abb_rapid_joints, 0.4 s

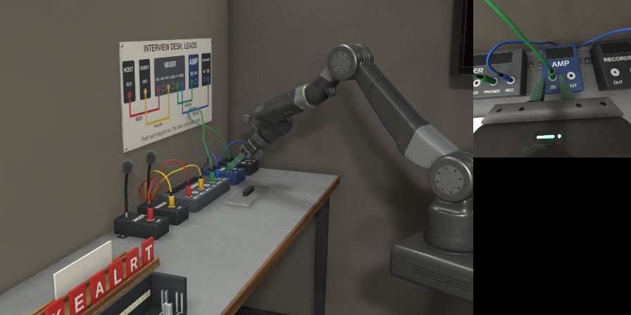R joints -3 58 54 34 30 -46, 846 45 873, 64 31 -71, 43 -90 0, 27. Torso joints 394. Base. Camera -569 1371 1342, 71 -67 -22, -69 -73 0
MoveAbsJ [-2.8,57.8,53.9,33.7,29.9,-46.5], vmax, fine, tool0;
g_MoveTo 26.6;
Set_torso [394.4];
Set_base [0.0,0.0,0.0];

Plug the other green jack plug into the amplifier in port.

MoveAbsJ [-1.9,48.8,60.0,23.2,38.3,-37.8], vmax, fine, tool0;
g_MoveTo 59.6;
Set_base [-0.2,0.0,0.0];
